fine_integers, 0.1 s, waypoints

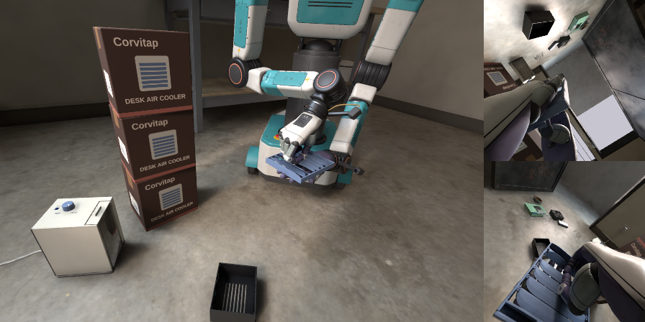R 364 -18 274, 1 1 -100, 77 -64 0, 0, tips 16 42 99, 20 52 100, 7 33 73, -8 29 66, -17 31 58. L 365 19 330, 47 -23 85, -62 60 50, 26, tips 55 -104 74, 27 -141 91, 4 -150 96, -18 -144 89, -40 -120 81. Camera 919 -44 575, -85 -19 -49, -24 97 5
36421,-1831,27422,-28395,-13322,-254,0,1644,4237,9885,2014,5217,10021,689,3285,7280,-799,2945,6588,-1700,3054,5849,36467,1942,33027,4369,3623,8200,2629,5493,-10435,7401,2685,-14127,9100,408,-15001,9623,-1791,-14403,8921,-4003,-12017,8083

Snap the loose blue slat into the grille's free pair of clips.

36171,-1994,26392,-28365,-13454,-276,0,1825,4416,10158,2032,4930,10044,683,3282,7264,-792,2913,6529,-1607,3066,5960,36618,1883,33754,4128,3665,8011,2482,5598,-10351,7402,2674,-14082,9179,316,-14324,10392,-1991,-12703,10621,-4003,-12001,8103
